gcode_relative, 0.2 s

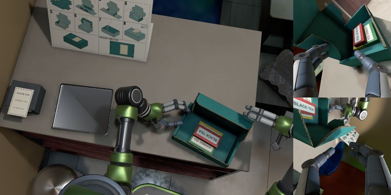R 517 -100 276, 18 90 -40, -23 43 87, 36, tips 0 -27 146, 12 26 146, -12 26 146. L 474 107 121, 30 -92 -27, -54 7 -84, 63, tips 0 40 145, 12 -41 147, -12 -40 147. Base. Camera 134 137 1365, 28 9 -96, 33 -94 0

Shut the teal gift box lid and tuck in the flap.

T1 G91 G1 X-22.3 Y1.7 Z3.9 A-0.8 B-2.4 C0.6 S35.8
T2 G91 G1 X0.1 Y-0.1 Z-0.4 A0.0 B0.0 C0.0 S84.3
T2 M100 (thumb) 0.0 1.3 -0.4
